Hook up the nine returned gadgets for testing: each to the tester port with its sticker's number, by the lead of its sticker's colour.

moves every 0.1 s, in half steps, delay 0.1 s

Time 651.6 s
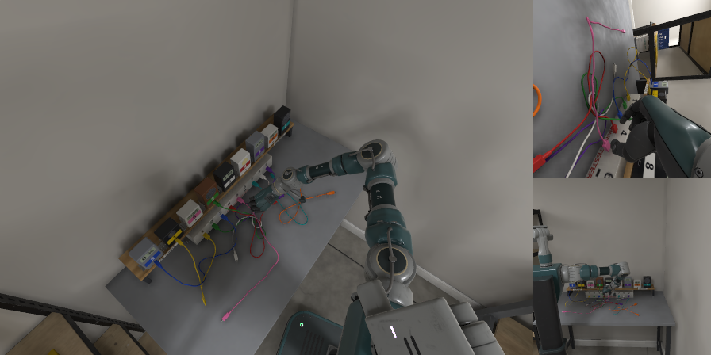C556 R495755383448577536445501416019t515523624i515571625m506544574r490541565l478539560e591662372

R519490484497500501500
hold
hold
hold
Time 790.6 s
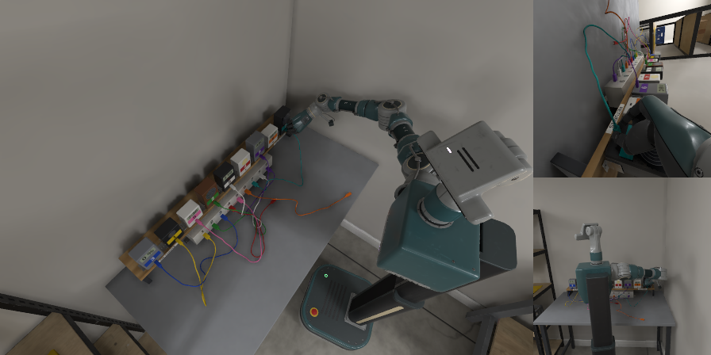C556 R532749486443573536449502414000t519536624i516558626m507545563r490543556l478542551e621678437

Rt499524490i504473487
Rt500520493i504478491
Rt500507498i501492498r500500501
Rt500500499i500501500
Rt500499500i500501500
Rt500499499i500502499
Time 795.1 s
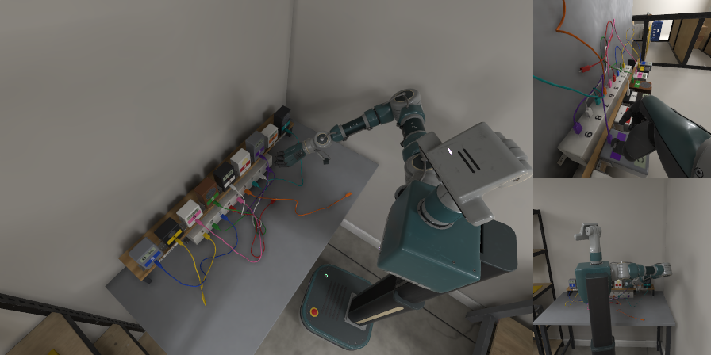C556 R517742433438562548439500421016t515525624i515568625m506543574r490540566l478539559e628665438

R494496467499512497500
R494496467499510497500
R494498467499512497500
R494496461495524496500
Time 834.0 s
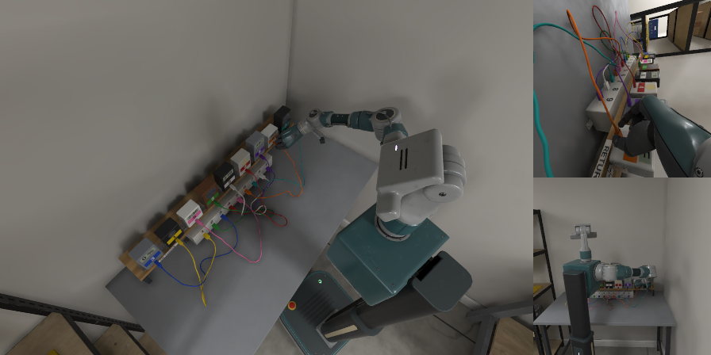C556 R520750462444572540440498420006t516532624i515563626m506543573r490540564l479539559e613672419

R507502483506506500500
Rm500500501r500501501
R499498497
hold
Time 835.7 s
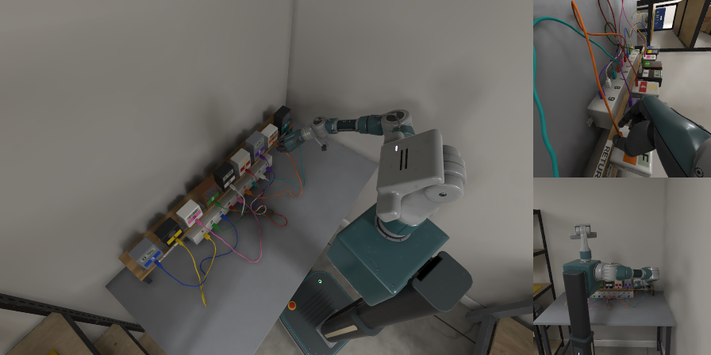C556 R521751461442565549436501423006t515532624i515563626m506543574r490540566l479539560e619675418

R501500498501502503500
hold
hold
R499498497
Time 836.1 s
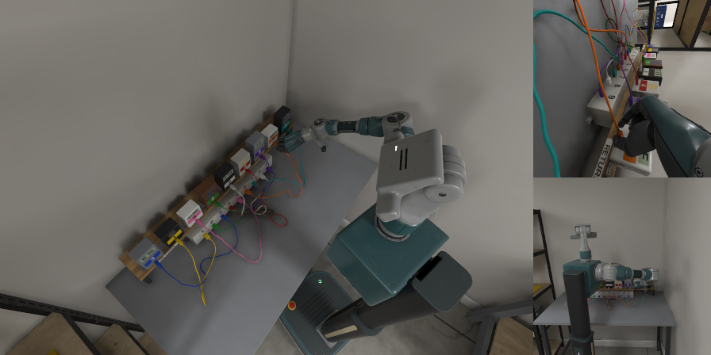C556 R521751461441564550435500424006t515532624i515563626m506543574r490540566l479539560e620676417

Rt500503500i500496500
R497498497t500505500i501494500
R497500497t500505500i501493500
R497500497501500498500t500505500i501493500
Rt500505500i501493499
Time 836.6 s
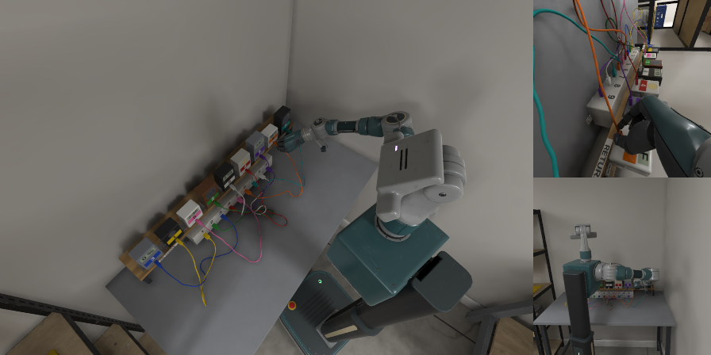C556 R520751462441564550435500424000t515536625i516557626m506543574r490540566l479539560e619676417

Rt500501500i500496499
Rt500508498i501490497m500500499r500500499l500500499
Rt501515495i503484495m500500497r500500497l501500497
Rt501518494i503482493
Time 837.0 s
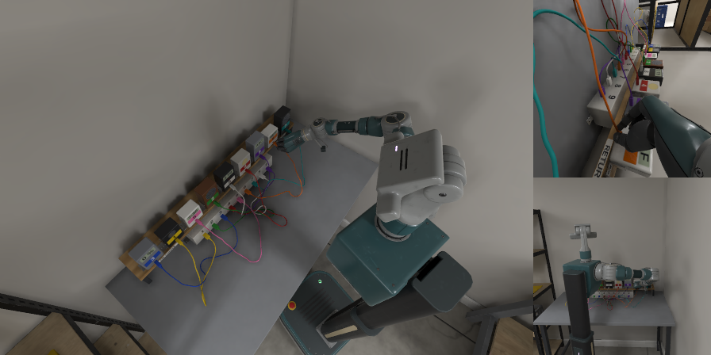C556 R520751461442564550435501424000t515537625i516554626m506543574r490540565l479539559e619676417

Ri503482493m500500497r500500497l501501497
Rm500500497r500500497l501500497
Rm500500497l500500498
Rm500500497r500500497l500500498
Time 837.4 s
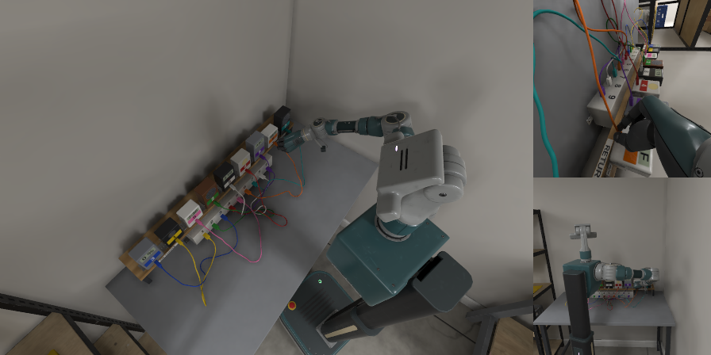C556 R520751461442564550435501424000t515537625i516553626m506544570r491540561l479539555e619676417

Rt502522492i504478491m500500497l500500498
R499496497498498499500t502523491i504477490m500500497r500500497l500501498
R498496499m500500497l500501498
R498496499497498497500i504477490m500500497r499501498
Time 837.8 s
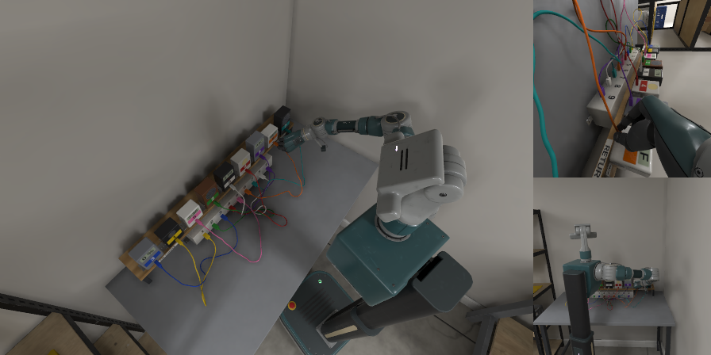C556 R520751462442565549436500423000t515537625i517553626m506544565r491540558l479540552e619675418

R498496499497498497500
R496496499497498497500
R496496500497498497500m500501499r500501499l500501499
R496494500497498497500
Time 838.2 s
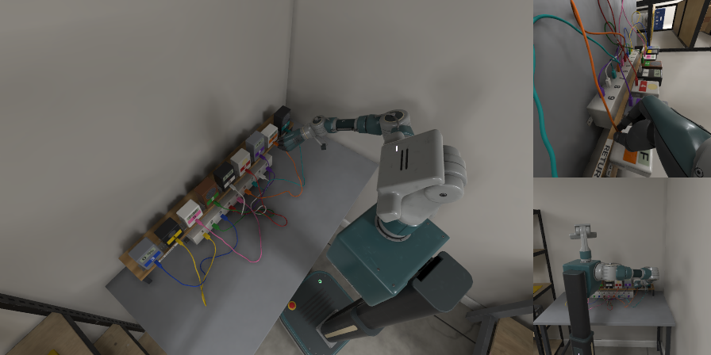C556 R520751462443568546437500422000t515537625i517552626m506544563r490541557l479541551e617674418

R497494501497498497500
R496496499499498497500r500502499
R496498499
hold
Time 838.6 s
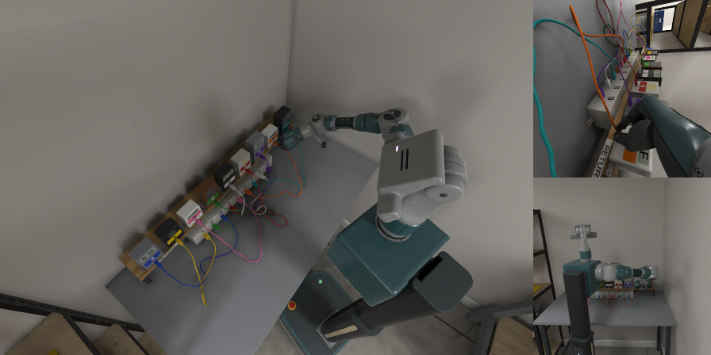C556 R520750462443569545438500421000t515537625i517552626m506545563r490543556l478541551e616673419

hold
R495498502t504532485i506469484
R493496508t504535482i507466480
R490496509500500500500t504536482i507465480
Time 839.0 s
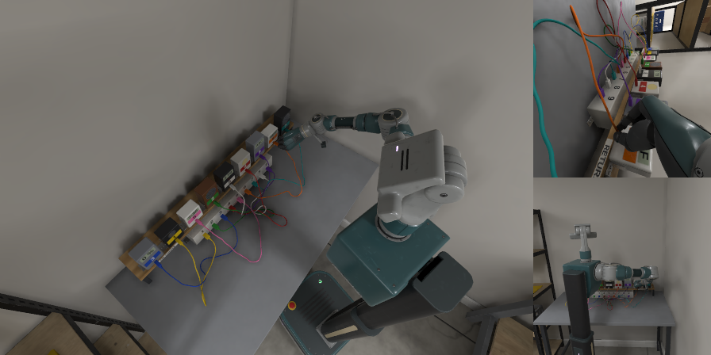C556 R521750462443569544438500421000t515538625i517552626m506545563r490543556l478541551e615673419

R487494510
R487494512
R487494512
R487496510
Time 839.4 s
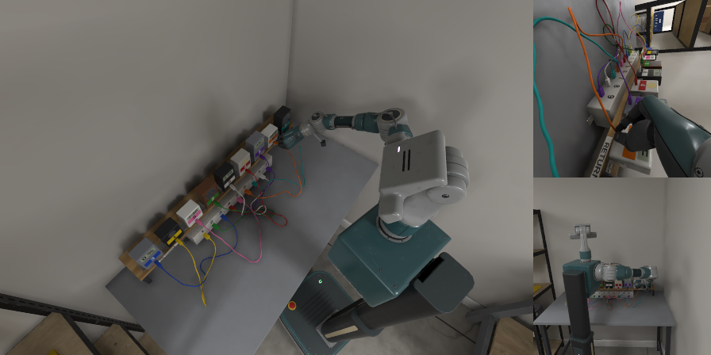C556 R520750463443570544439499421000t514541624i517549625m506545563r490543556l478541551e614673419

R486496514t505531484i506469482
R486498514t506532483i506468481
R485500516
hold
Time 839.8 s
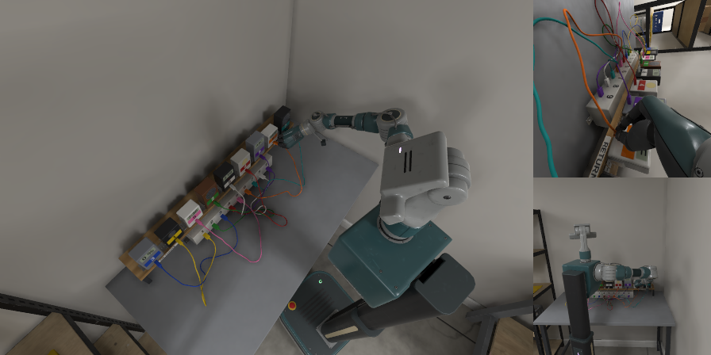C556 R520749463443570543439499421000t513541624i518549625m506545563r490543556l478541551e613673419

R483500515t506533483
R483500517
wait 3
R496500499502500501500
R498498495
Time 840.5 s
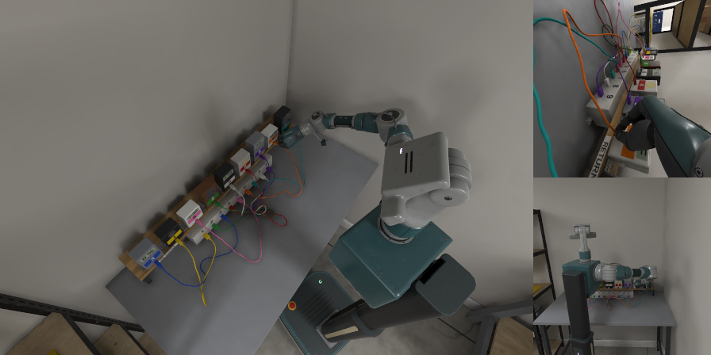C556 R520749463443570544438499421000t513542624i518549625m506545563r490543556l478541551e614673419

R499496491500500500500
R501494487
R501496486500498500500
R501496487t507534483i506467480
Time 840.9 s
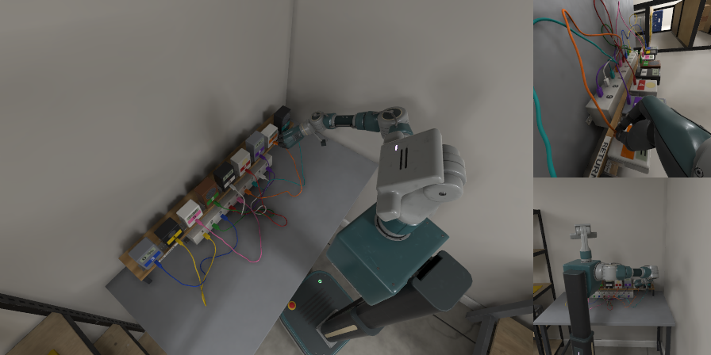C556 R520749463444570544438499422000t512541624i517549625m506545563r490543556l478541551e616672419

hold
hold
R502486484i506468481
R503476477t506523489i504479488m500500502r500499502l500499501
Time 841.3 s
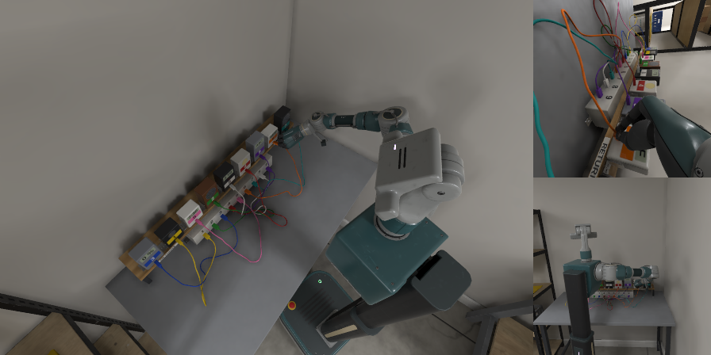C556 R520748463443570544438499421000t512541624i517548625m506545563r490543556l478541551e616671419

R498472461501498498500t504502497i500502498m500499507r500498506l501498505
R497474458t506483501i497520501m500500508r500497507l501497506
R494486472t507478503i496526504m500500506r500498507l501499506
Rm500500506l500500504
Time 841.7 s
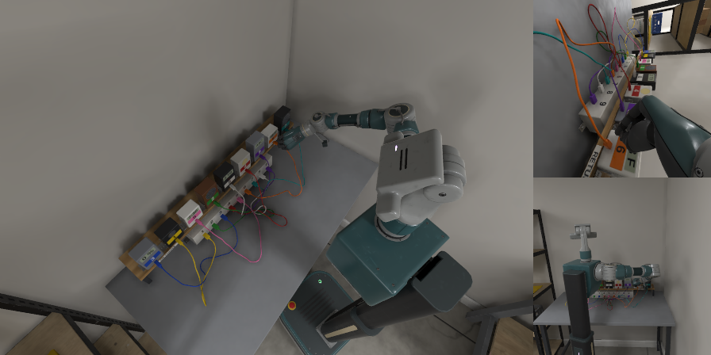C556 R520743456444570544439500421000t510539622i517552623m506544570r490540562l479539556e620667419

Ri499509501m500499504
Rm500500502r500500502l500500502
R501498498l500500501
R497504512501496498500
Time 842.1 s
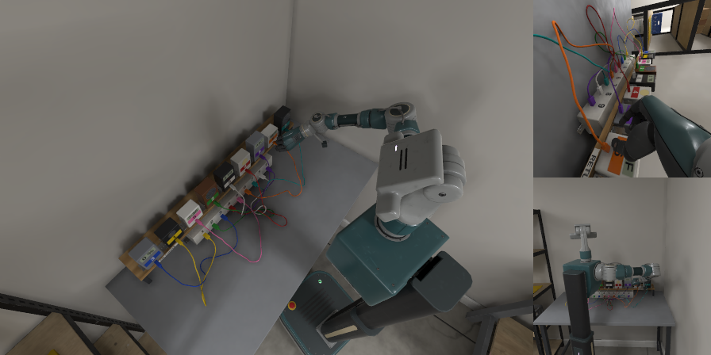C556 R519743456444570543439500421015t515525624i515568625m507544574r490540566l479539559e620667419

R494514530503490499500
R492520542502488501500
R493522540502490501500
R492522525502494501500
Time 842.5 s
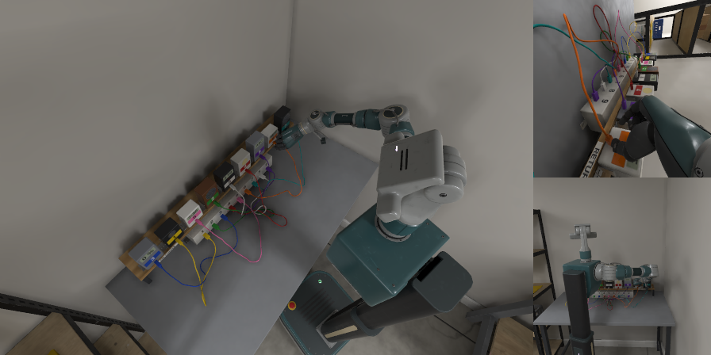C556 R518747463441570540444500417016t515525624i515568625m507544574r490540566l479539560e611672419

R494520509
R498512499
hold
hold
